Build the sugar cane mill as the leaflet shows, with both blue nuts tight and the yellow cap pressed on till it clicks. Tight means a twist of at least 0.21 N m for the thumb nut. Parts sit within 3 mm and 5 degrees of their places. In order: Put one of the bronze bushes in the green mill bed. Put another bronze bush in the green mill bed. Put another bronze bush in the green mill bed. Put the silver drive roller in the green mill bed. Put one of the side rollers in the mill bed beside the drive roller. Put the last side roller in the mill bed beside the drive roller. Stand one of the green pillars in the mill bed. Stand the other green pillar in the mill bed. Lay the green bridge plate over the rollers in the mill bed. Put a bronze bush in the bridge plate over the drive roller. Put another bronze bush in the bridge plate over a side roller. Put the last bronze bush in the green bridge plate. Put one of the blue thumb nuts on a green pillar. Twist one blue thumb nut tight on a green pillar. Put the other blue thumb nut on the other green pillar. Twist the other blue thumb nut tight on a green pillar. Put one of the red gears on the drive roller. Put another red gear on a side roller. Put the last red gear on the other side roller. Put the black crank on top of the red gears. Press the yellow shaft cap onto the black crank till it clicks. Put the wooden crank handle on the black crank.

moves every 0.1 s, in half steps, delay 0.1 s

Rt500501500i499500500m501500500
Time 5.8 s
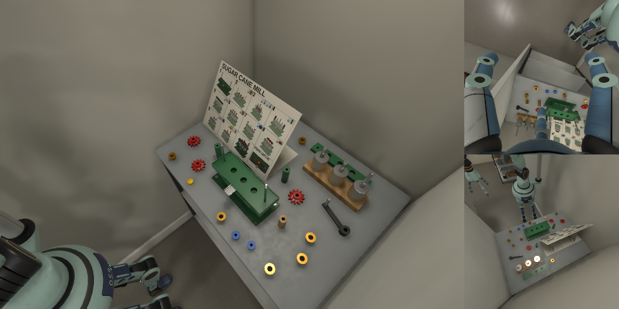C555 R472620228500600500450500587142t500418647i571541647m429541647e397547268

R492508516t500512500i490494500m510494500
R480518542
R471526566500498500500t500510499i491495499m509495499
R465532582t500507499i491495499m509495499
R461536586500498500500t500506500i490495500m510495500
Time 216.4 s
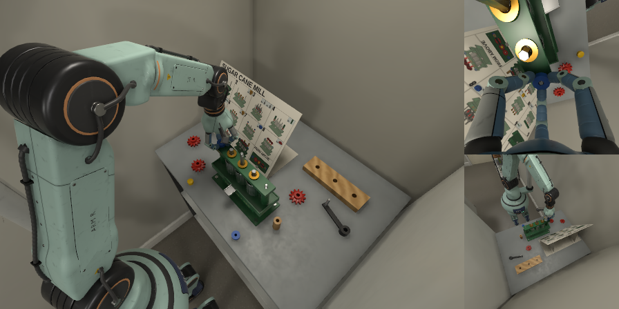C555 R483654374500600500405500531024t500479646i517510645m483510645e450545309

R498500498500606502500
R498500498500606502500
R498500498500606502500
R498500498500604502500
R498500498500606502500
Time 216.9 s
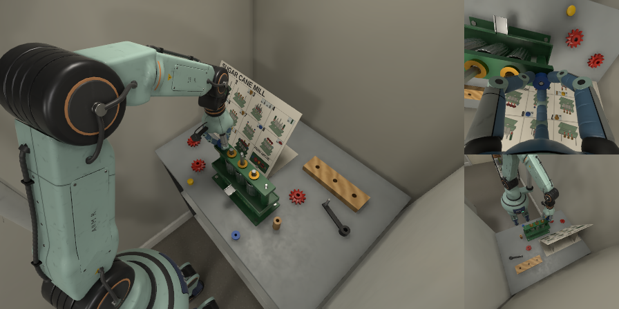C555 R483654374500600501474499597024t500479646i517510645m483510645e450545308

R498500498500604502500
R498500498500604502500
R496500500500606502500
R496500500500604502500
R496500500500604502500
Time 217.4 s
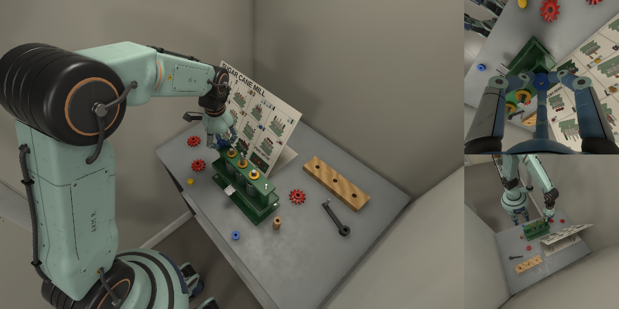C555 R483654374500600501566500575024t500480645i517510645m483510645e450545308

R496500500500606500500
R498500500500606500500
R498500500500604502500t500513494i483490490m516488490
R498500502500606502500
R498500502500606502500
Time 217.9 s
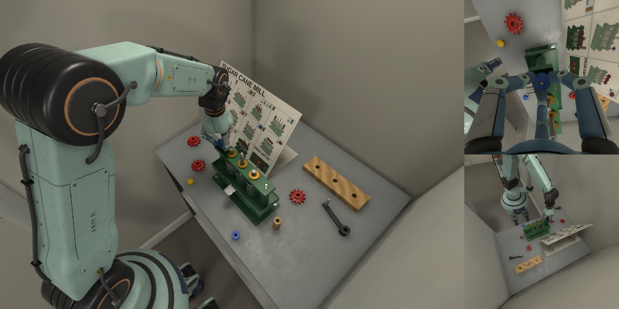C555 R483654374500600500599500485024t500480645i518510645m484511645e450545309

R498498502500604500500
R498498502500604500500
R498500502502604500500
R498500502502606500500i481490490m515487490
R498498502500606502500
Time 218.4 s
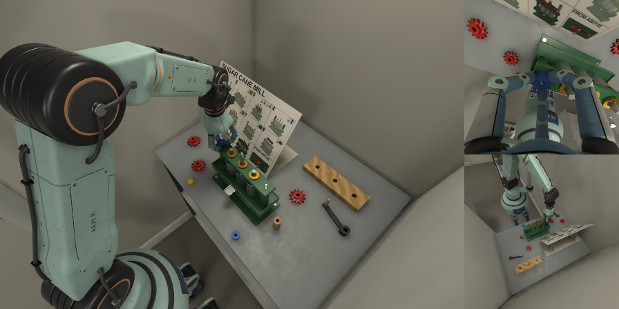C555 R483655374500600501542500409024t500480645i518510645m484511645e450545309

R500500502500604502500
R500500500500590500500
R500498500500554500500
hold
hold
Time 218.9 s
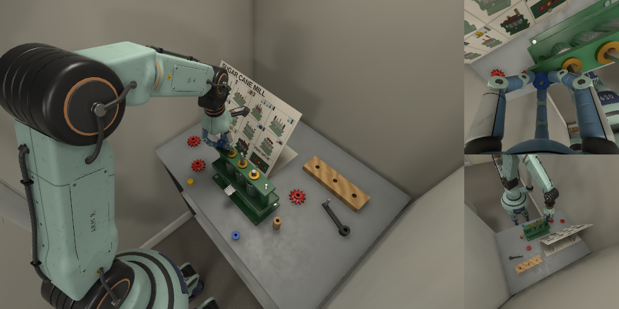C555 R483654374500600500471500404024t500479646i518509645m484510645e450545309

Rt500513494i483492491m514489492
Rt500506498i492496497m506495497
Rt500499500i501500500m499500500
Rt500497500i502501500m498501500
Ri502501500
hold
R500500500500498500500
R500498500500466500500
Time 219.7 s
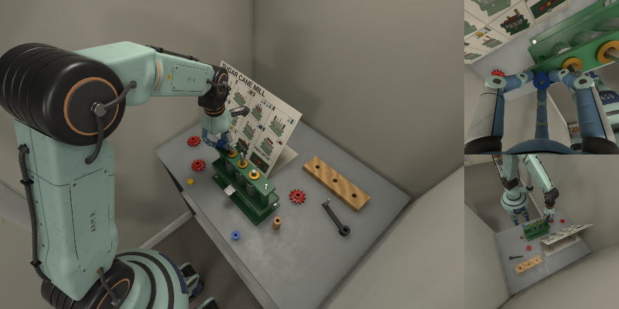C555 R483654374500600500471500404029t500476646i520511646m482511646e450545309

R500492500500422500500
R500488502500396500500i501500499
R498488502500388498500
R498492500500388498500i501500500m498501500
R500498500500386500500
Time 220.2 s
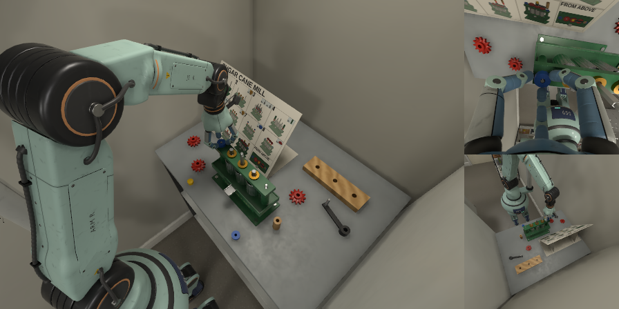C555 R483652374500600500540500408030t500476646i521511645m481511646e449545308

R502500500500388500500t500499501i501501501m497501501
R500500500500388500500t500498501m498501501
R500500500500388500500i501501501m498501501
R500500500500386500500
R500500500500388498500
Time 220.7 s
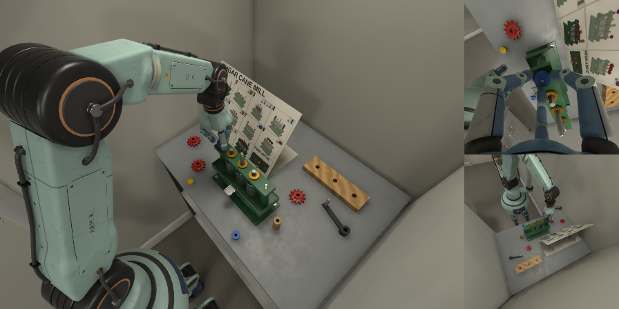C555 R483652374500600500600500490034t500475647i522512646m478512646e449545308

R500500500500390498500i500501500
R500500500500388500500
R500500500500386500500
R500500500500388498500
R500500500500388498500
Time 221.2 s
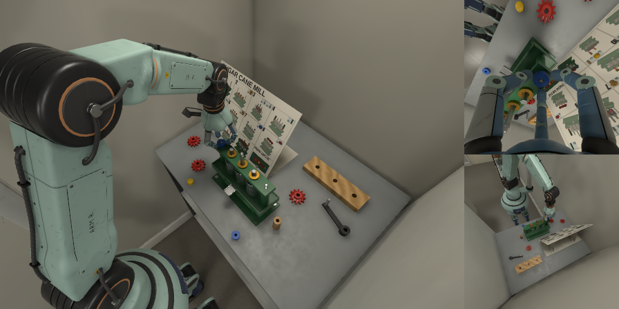C555 R483652374500600501557500582035t500475647i522513647m478513647e449545308

R500500500498388500500
R500500500498388500500
R500502500500388500500
R500500500500388498500
R500500500500388498500
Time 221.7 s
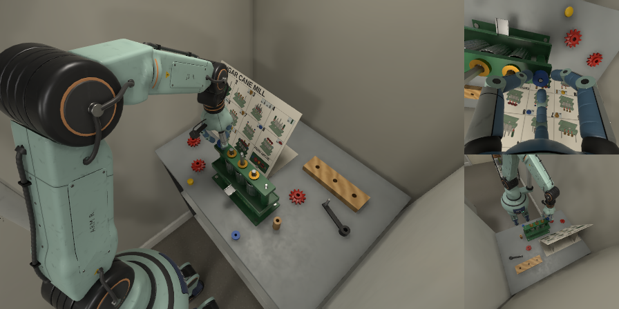C555 R483652374500600500456500590035t500475647i522513647m478513647e449545308

R500500500500388500500
R500500500500388500500
R500500500500388500500
R500504500500388498500
R502508500500388498500t500503500i498499500m502499500
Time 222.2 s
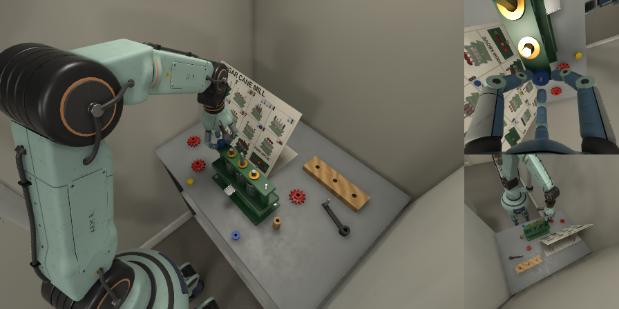C555 R483652374500600500400500506035t500475647i522513647m478513647e449545308

R502510498500388500500t500505500i496497500m504498500
R502512498500388500500t500505500i496497500m504497500
R500508500500422500500t500505500i495497500m504497500
R498504500500468500500t500500499i495497500m502499500
Rt500508496i490494495m510495495
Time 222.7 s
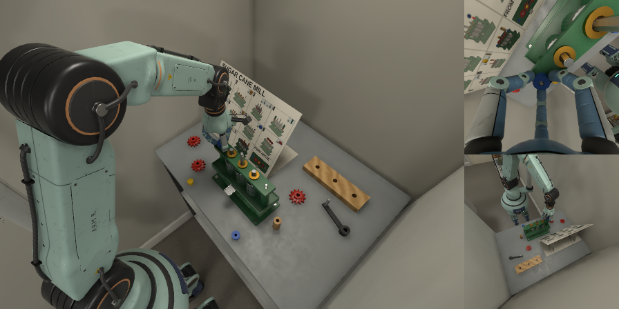C555 R483654374500600500438500421027t500479647i519511647m481510647e450546309

R500500500t500520490i477486485m523488486
Rt500526486i470483478m530484479
R500500500500530500500t500522489i476486484m524487485
R500498500500572500500
R500498500500596500500t500520490i476485484m524486485
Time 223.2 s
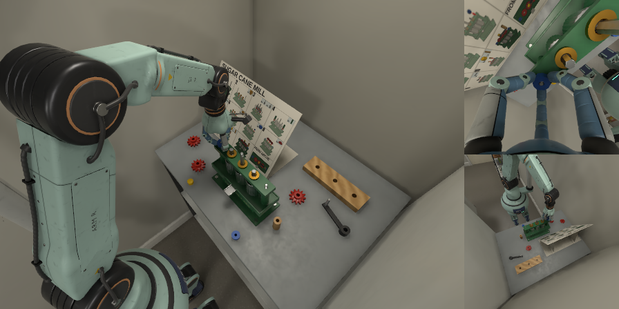C555 R483655374500600500434500425023t500480646i517510646m483510646e450546309

R500500500500600500500t500522488i474484481m527485482
R500498500500600500500t500525486i471482478m530483479
R500498500500602500500t500528483i468480474m532481475
R500498500500602500500m533481475
R500498500500600500500
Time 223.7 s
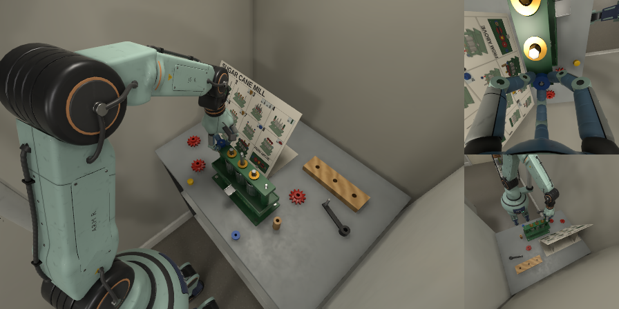C555 R483655374500600500400500509023t500481646i517510646m483510646e450546309

R500498500500602500500
R500498500500602502500
R498498500502600502500
R498498500500602500500
R498498500500602500500
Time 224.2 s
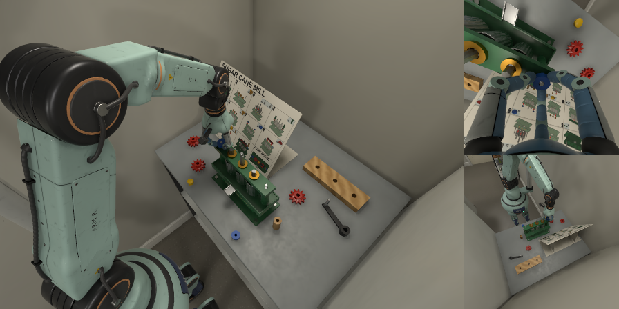C555 R483655374500600500449500586023t500481646i517510646m483510646e450546309

R500498500500600500500
R500498500500590500500
R498498500500578500500
R498498500500572502500
R500498500500570502500
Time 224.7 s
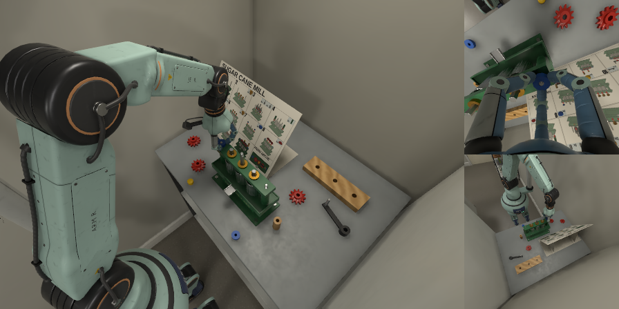C555 R483655374500600500534500594023t500481646i517509646m484510646e450546309

R498498500500570500500
R498498500500568500500t500527484i466482474m531479475
R498498500502570500500
R500498500500570500500i465485474m529475475
R500498500500548500500
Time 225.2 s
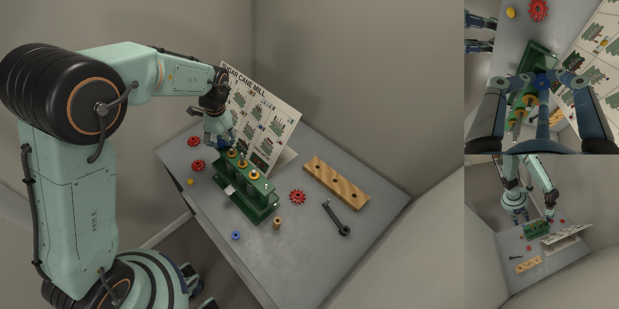C555 R483655374500600500584500554023t500481645i519505646m486514645e450546309

R498498502500520500500i463488474m526473476
Ri462490474m525472476
hold
Ri462490473m524470475
R500498500502512500500
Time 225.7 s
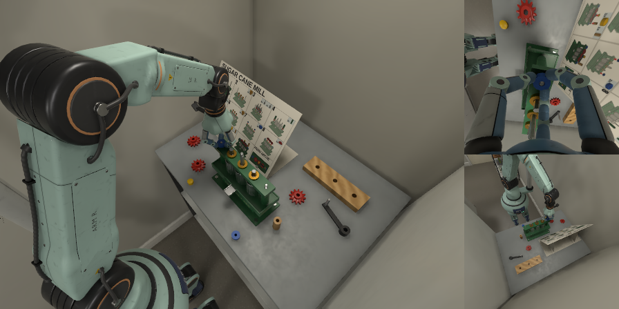C555 R483655374500600500594500535022t500481645i519505646m487514645e450546309

R500498500500528500500i461491473m524470475
R498498500500536500500
R498498500500538500500
R500498500500538500500t501527484i461492473m524469474
R500498500500538500500
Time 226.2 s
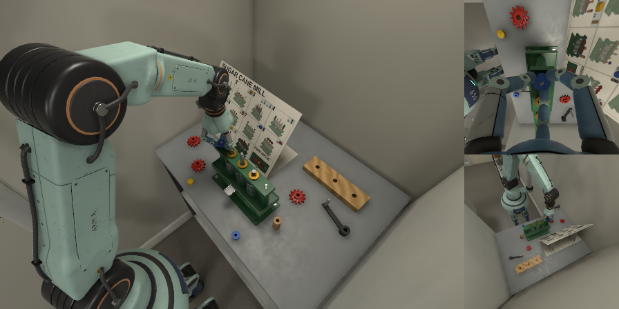C555 R483655374500600500599500512022t500481645i519506646m486513645e450546309

R500498500500530500500
R500498500500522500500t501527484i461493474m524468474
R500500500500500500500
R500500500500492500500t501527485i460494474m524467474
hold
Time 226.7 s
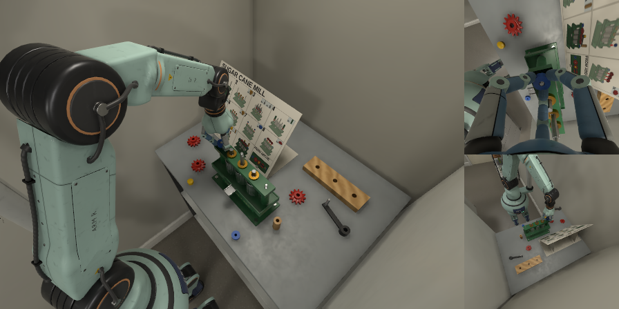C555 R483655374500600500600500493022t500481645i519506646m486512645e450546309

Rt501527485m524468474
Rt501527484
Rt501525486i464490475m527473475
Rt500512495i484494492m513489492
Rt500499500i501499500m501501500
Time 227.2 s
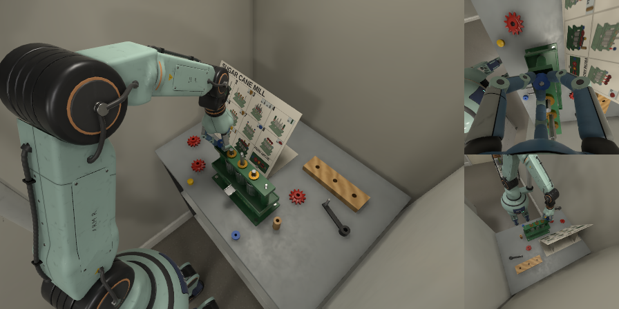C555 R483655374500600500600500495022t500481646i517508646m483508646e450546309

Rt500497500i502501500m499502500
Rt500496500i502502500m497502500
hold
Rt500499500
Ri501502500m498501500
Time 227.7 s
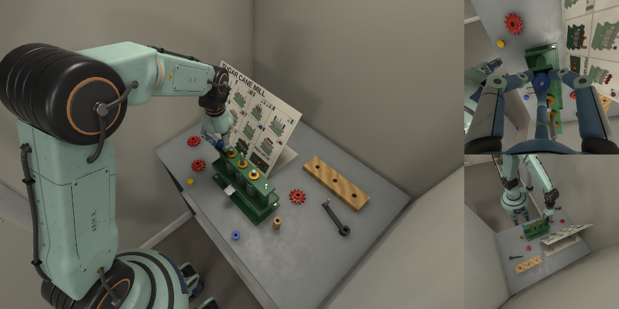C555 R483655374500600500600500494031t500476646i521509646m481512646e450546309

Rt500499500i501502500m498501500
Rt500498500i501502500
Ri501502500m498500500
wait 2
R500476496500494500500t500497500i503502500m497502500
R500454490500486500500
R498452464500476500500t500497501m497502501
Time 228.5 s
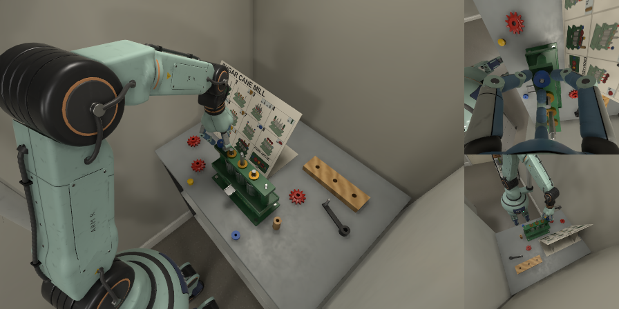C555 R483651373500600500600500497038t500473646i524513646m477513646e450545308

R495468438500466500500
R495492416500458500500
R497514404500452500500
R503534402498450500500
R507546406498450500500
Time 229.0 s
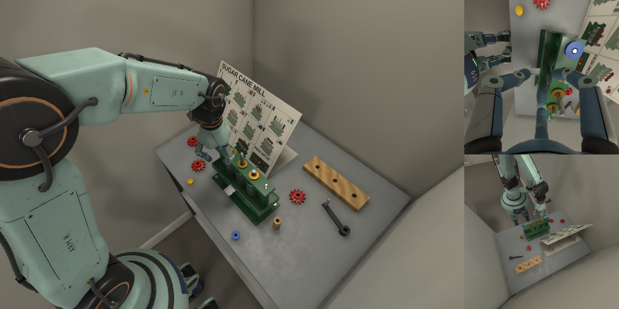C555 R482649353500600501594500534042t500471647i525514646m474515647e444538294

R511556412498450500500
R513560418498450500500
R513566418498448498500
R515568420500448498500
R515570424500450500500
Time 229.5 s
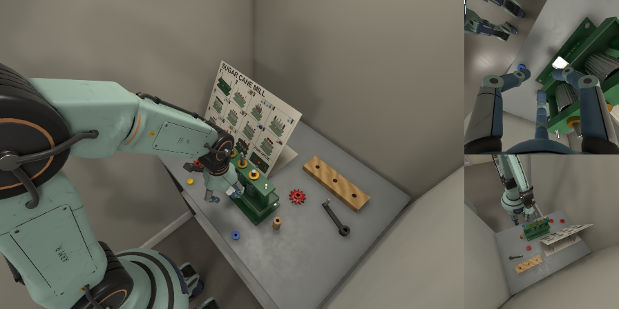C555 R485665330500600500568500574042t500471647i525514646m474515647e446537288

R515574428498450500500
R517576434498450498500
R515578442500452498500
R510568462500468498500
R504552482498484498500
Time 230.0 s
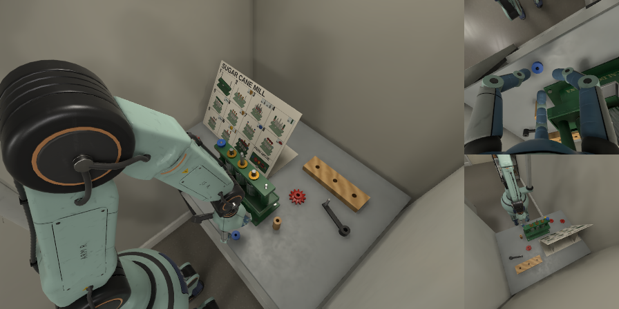C555 R489686312499600501529499596042t500471647i525514646m474515647e459542292

R500528494
hold
hold
hold
R508522502
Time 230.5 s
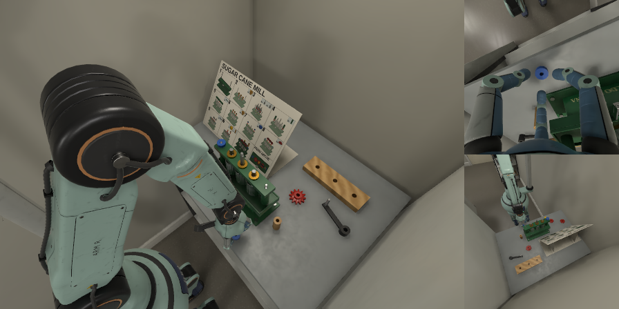C555 R490691311500600500525500597042t500471647i525514646m474515647e466546296

R514544504
R512550502
R506544500
R500526500
hold
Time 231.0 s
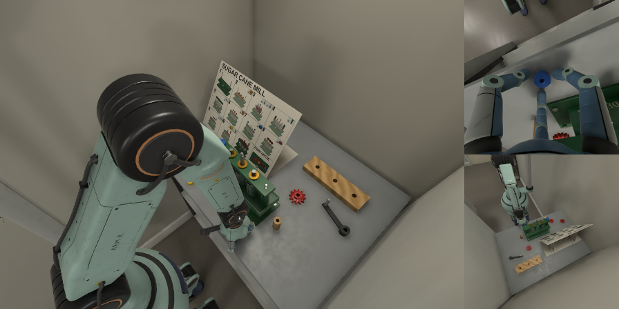C555 R492701311500600500525500597042t500471647i525514646m474515647e475554301

hold
Rt500507500i495498501m506497500
Rt500513500i490495501m511494500
Ri490494500m511494500
Rt500506498i493496497m507496497
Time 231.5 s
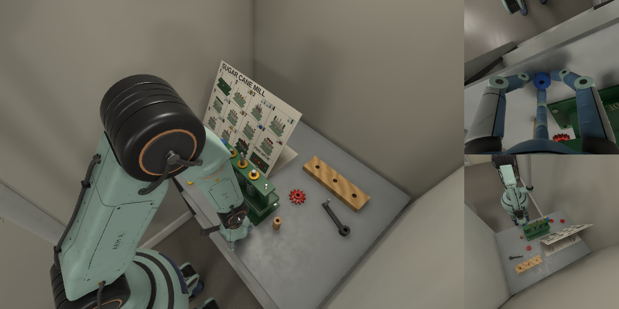C555 R492701311500600500525500597027t500480647i520512648m481511647e475554301

Rt500510495i487492493m513493493
Rt500514492i482489489m518490489
Rt500515492i481489489m519489489
Rt500515492i480488488m519488488
Rt500515492i479488488m520488488
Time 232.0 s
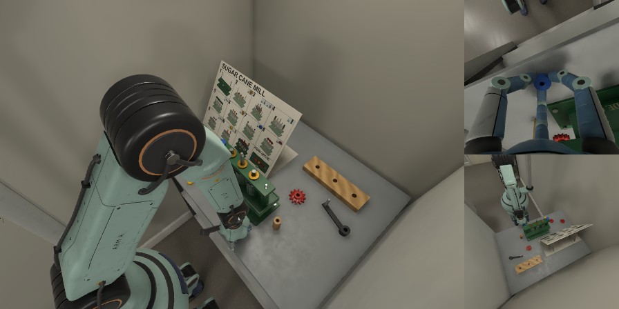C555 R492701311500600500525500597023t500482646i518511646m483510646e475554301

hold
Rt500516492i479488487m521488487
R500496500t500517492i478487487
R500472500500492500500
R500442500500478500500
R500416500500458500500
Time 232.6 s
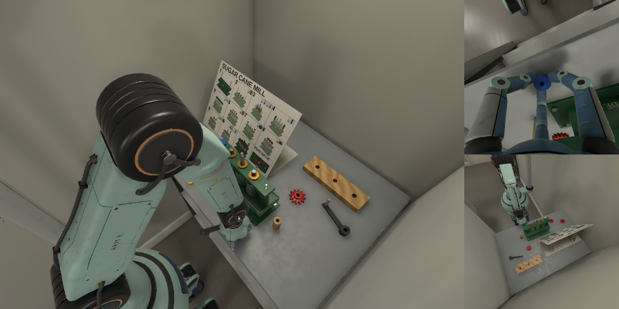C555 R492699311500600500523500597023t500482646i518510646m483510646e473552300

R502400502500442500500
R508394506500436500500
R514398510500434502500
R526406520500434502500
R540416530500436500500
